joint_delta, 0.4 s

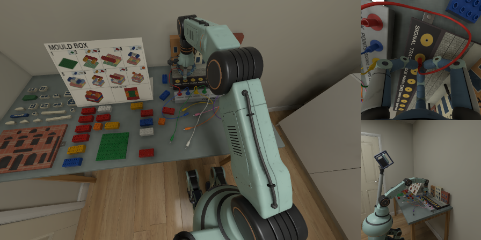R joints -9 43 49 -2 77 22, 626 102 62, 0 0 -100, 98 -21 0, 14, tips 0 -15 132, 13 7 133, -14 8 133. Torso joints 139. Base. Camera 51 202 552, 49 -6 -87, -12 -99 0

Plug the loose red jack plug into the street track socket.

R500502504500494500486t500506500i492496500m507496500 B500500500
